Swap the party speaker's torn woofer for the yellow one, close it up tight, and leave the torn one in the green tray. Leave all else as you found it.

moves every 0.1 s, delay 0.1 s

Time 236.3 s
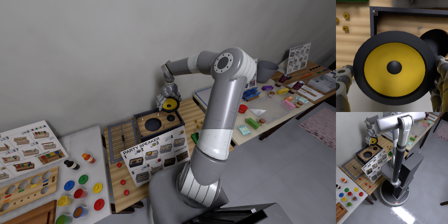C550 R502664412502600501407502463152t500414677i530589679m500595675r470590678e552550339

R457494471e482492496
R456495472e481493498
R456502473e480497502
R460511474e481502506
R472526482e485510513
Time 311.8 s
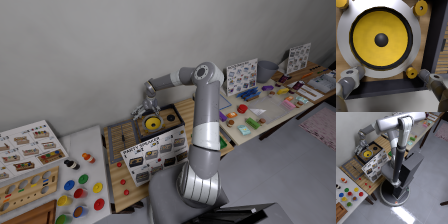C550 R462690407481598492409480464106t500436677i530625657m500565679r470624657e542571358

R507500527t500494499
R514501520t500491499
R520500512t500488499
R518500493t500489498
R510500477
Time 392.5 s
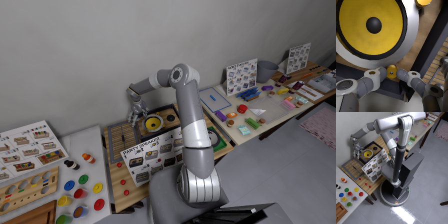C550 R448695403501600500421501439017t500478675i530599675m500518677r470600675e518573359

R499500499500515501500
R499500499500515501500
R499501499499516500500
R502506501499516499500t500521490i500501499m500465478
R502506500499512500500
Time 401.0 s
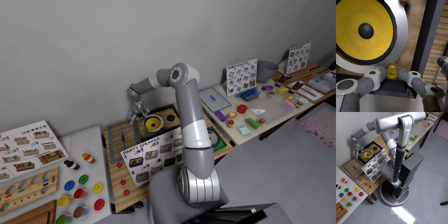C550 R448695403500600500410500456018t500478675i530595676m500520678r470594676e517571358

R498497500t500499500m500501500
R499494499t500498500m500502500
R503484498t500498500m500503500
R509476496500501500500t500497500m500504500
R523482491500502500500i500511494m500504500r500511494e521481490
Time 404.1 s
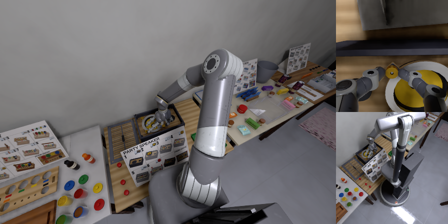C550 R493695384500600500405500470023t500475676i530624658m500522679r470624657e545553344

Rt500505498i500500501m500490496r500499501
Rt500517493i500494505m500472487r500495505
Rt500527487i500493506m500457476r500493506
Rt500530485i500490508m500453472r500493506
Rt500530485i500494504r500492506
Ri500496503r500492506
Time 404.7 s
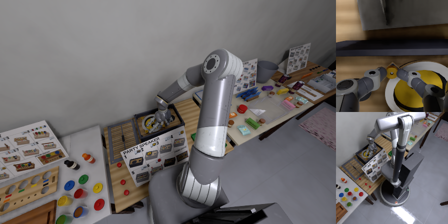C550 R493696384500600500405500469017t500478675i530614666m500519677r470618662e545553344

Ri500499501r500492506
Ri500501499r500492505
R500499500500504500500r500493504
R499499500500510500500
R499499500500514500500i500496502r500494503
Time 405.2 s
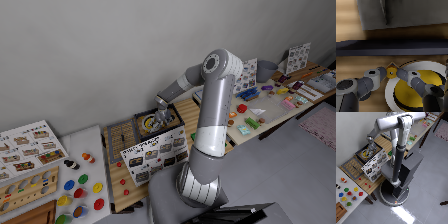C550 R493696384500600500404500471017t500478675i530608670m500519677r470606671e545553344

R499500500500515500500i500494503r500494503
R499500500500513500500i500494503m500454473r500494503
R499500501500510500500i500494503r500495502
R499500503500507500500i500494503r500495502
R500501505501505501500
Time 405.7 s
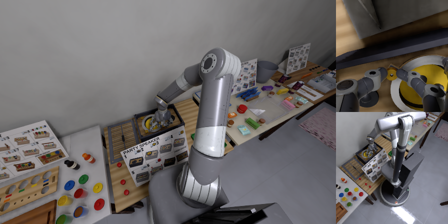C550 R493695383501600499400501494014t500480674i530602673m500517677r470598675e542551344

R502505506501505500500t500521490i500495502m500462476
R502505506501505500500
R500501501500500500500
hold
hold
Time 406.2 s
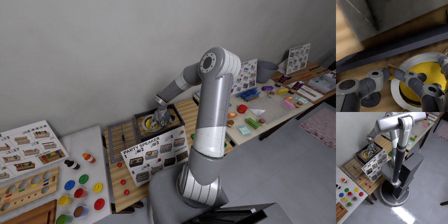C550 R492694383501600499400501499004t500485672i530595676m500512676r470595676e542550343

hold
hold
R502504505501507501500
R503507508502514501500
R503507509502516501500
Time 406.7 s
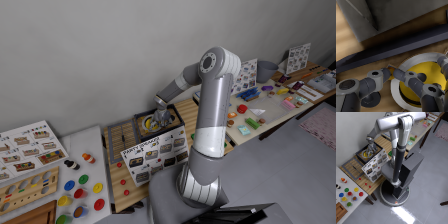C550 R492694383500600499400500502004t500485672i530595676m500512676r470595676e541550343

R503507509501516501500
R503507510501514501500
R504507510501510500500
R504507509501506500500
hold
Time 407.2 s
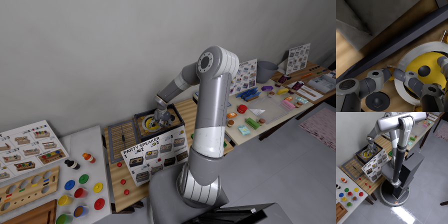C550 R492694383500600499403500526003t500486672i530595676m500512676r470595676e540549343

hold
hold
R504506509t500513495i500508496m500473485r500508496
R504505509t500497501i500520489m500496497r500520489
R504501509502500500500t500486504i500522487m500513502r500522487
R503488507t500483504i500516489m500517503r500519487
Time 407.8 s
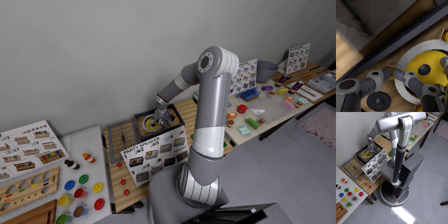C550 R492694383499600499404500529003t500486672i530603672m500512675r470603672e540549342

R496474500501498500500t500482505i500513490m500517504r500513490
R477473496501495500500t500492502m500508502
R459482494500491500500t500498500m500502500
R450492494499489499500m500499500e479506509
R448498494500489499500
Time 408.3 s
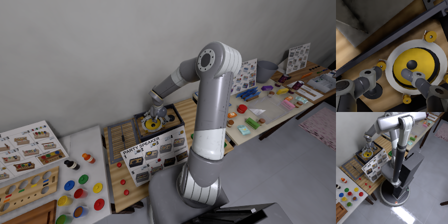C550 R483684383499600501402499522036t500469676i530624657m500528678r470624657e536545337

R448500493500489500500
R448500493500488500500
R449500494500488501500
R450501494500489501500
R449502494500489500500
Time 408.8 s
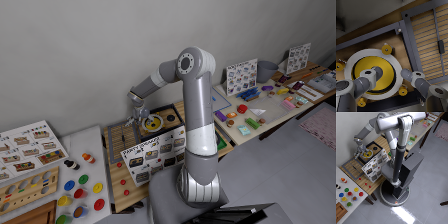C550 R455683380500600500400500500034t500470676i530624657m500528678r470624657e522551344

R448504494500489500500e469519511
R449508494501489501500e469522511
R451512494501489501500
R453518494500489501500
R456525494500490501500
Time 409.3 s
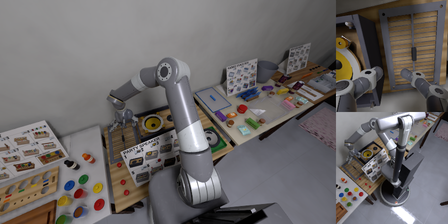C550 R426687377500600500402500479034t500470676i530624658m500527678r470625657e503562350

R463534495501492501500
R470540496501493501500
R480544498501495501500
R489545499e484532507
R496541500e491528507
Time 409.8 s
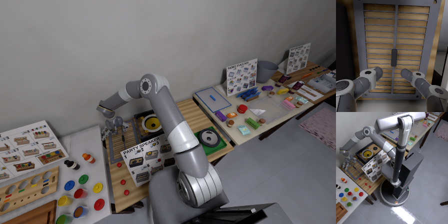C550 R408706374500600500407500464034t500470676i530624658m500528678r470625657e486580353

R500533501
R501518501
hold
hold
R501500500500499500500
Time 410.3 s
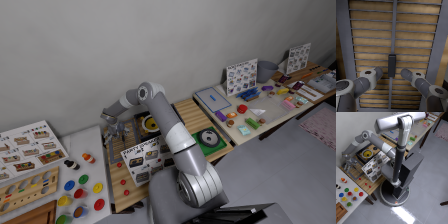C550 R406720374500600500407500464034t500470676i530624658m500527678r470625657e482590355

R500500500
R500504500500500500500
R500511500
R500516500
R500515499
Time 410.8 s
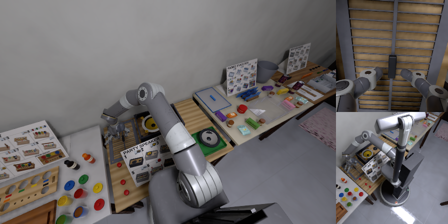C550 R406722375500600500407500464034t500470676i530624658m500527678r470625657e482591355

R500510500
R500506500
R500503500
hold
hold
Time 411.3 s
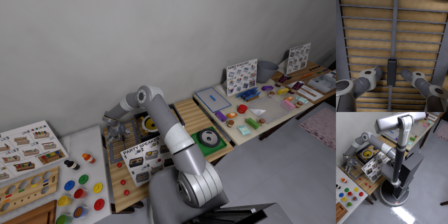C550 R406727374500600500407500464034t500470676i530624658m500527678r470625657e480595356

Rt500504500m500494499
hold
Rt500504500m500495500
R500501500t500504500m500496500
Rt500504500m500496500
Rt500504500m500495500
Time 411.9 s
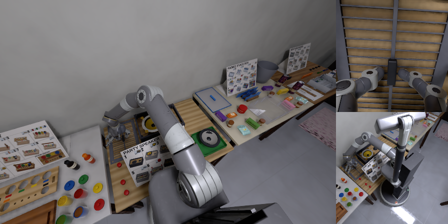C550 R406727374500600500407500464025t500473676i530624658m500522678r470625657e480595355

Rt500504500m500496500
R500501500t500504500m500499500
Rt500504500m500501500
Rt500504500
Rt500504500
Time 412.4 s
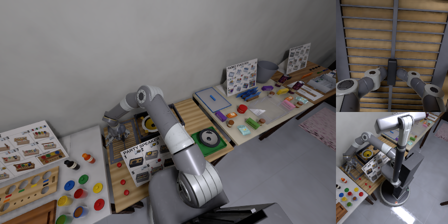C550 R406727374500600500407500464017t500479676i530624658m500519678r470625657e480595355

Rt500504500
Rt500513495i500499501m500478491r500498501
Rt500526487i500495504m500458477r500495504
Rt500536478i500492507m500447462r500493506
Rt500535479i500492506m500448463r500492506
Rt500535479i500492506m500447463r500492506
Ri500492506r500492506
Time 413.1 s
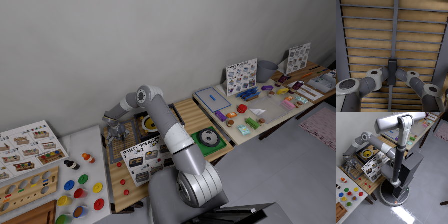C550 R407727374500600500407500464011t500483675i530617664m500516677r470618663e480595355

Rt500535480i500492505r500492505
Ri500492505r500492505
R500499500r500492505
R500497500i500494503r500492505
R500493500i500494503r500492504
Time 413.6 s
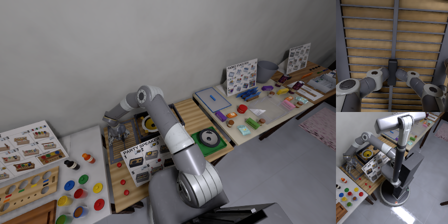C550 R407727374500600500407500464011t500483675i530606671m500516677r470605671e480595356

R500489500
R500487500i500495502
R500485501i500495502r500497501
R500478501
R501466500
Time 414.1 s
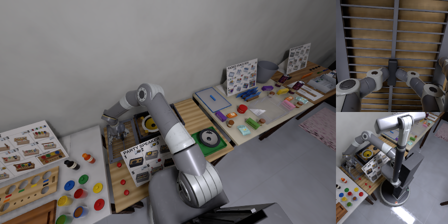C550 R407722374500600500407500464011t500483675i530597675m500516677r470597675e482591355

R500456499e512475497
R500451500e512473495
R501451500
R500450500
R500449500
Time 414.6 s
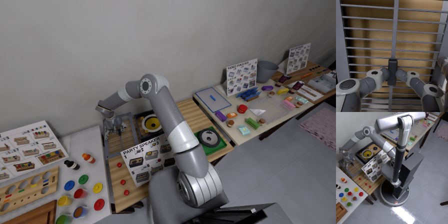C550 R407699374499600501407500464011t500483675i530596676m500516677r470595676e487577352

R500449501
R502450500499501499500
R504451499499502500500e512478490
R510452498500505500500e517476489
R519455497500510499500
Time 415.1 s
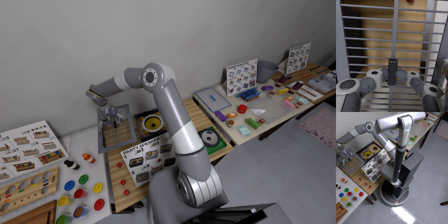C550 R408672374499600500406499465011t500483675i530596676m500516677r470595676e494562346

R526461496500514500500
R532470497499516500500
R535478498499518499500
R535485499499518499500
R534490500500518500500
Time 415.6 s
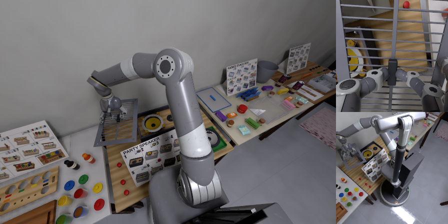C550 R422653373499600500400499491011t500483675i530596676m500516677r470595676e507547337

R534493503500519500500
R534495504499518499500
R533497505499518499500
R532499507500518499500e516491491
R532500508500518500500
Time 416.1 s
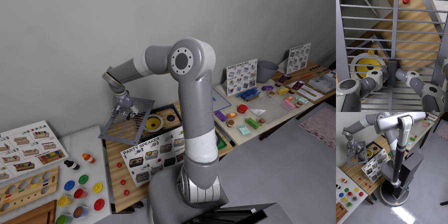C550 R441650374499600500403500526011t500483674i530596676m500516677r470595676e517538328

R532501510499518500500
R530502511500518499500
R529503513500518499500
R530505514500518500500
R530507517500518500500
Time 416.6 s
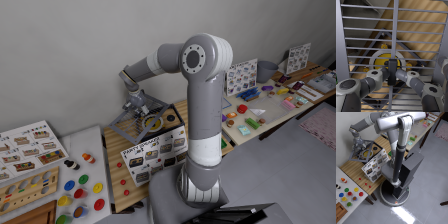C550 R458652379500600500418500557010t500483674i530596676m500516677r470595676e524535324

R529509518500518500500
R527513519500518500500
R528517520500518499500
R526522521500517499500
R524530521500516500500
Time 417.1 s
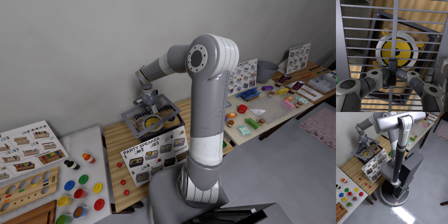C550 R474659390500600500443500582010t500483674i530596676m500516677r470595676e528536326

R519536519501513500500
R514538513501509500500e503518523
R507535507501505500500
R504529503501503500500
R501518501
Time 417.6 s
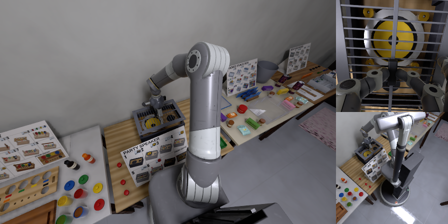C550 R483678398500600499462501593010t500483674i530596676m500516677r470595676e529545338

hold
hold
R500499499
hold
R499499500
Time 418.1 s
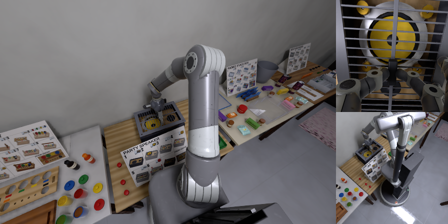C550 R483683398500600500463500593010t500483674i530596676m500516677r470595676e528548341

R498499500
R498500499
R499502499
R500503500
R500503500
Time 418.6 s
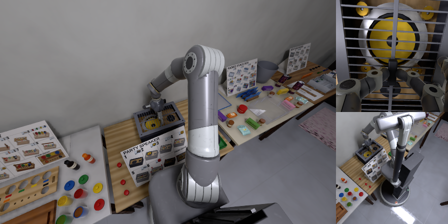C550 R482684398500600500463500593010t500483674i530596676m500516677r470595676e528548341

R500504500
R500505500
R501505500
R501505500
R500504499
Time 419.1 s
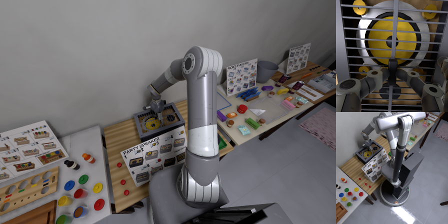C550 R482687398500600500463500593010t500483674i530596676m500516677r470595676e528549343

R500503499
R500501500
R500500500
hold
hold
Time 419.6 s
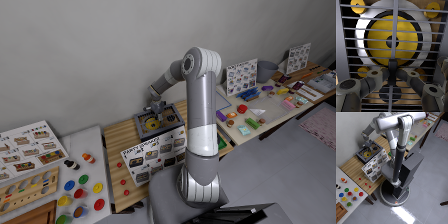C550 R483689398500600500463500593010t500483674i530596676m500516677r470595676e527550344

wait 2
R500500500t500527486i500499500m500457474
R500501500t500509496m500484494
Rt500499500i500501500m500501500
Rt500498500i500501500m500502500
Rt500498500m500503500
R500498499t500497500m500503500
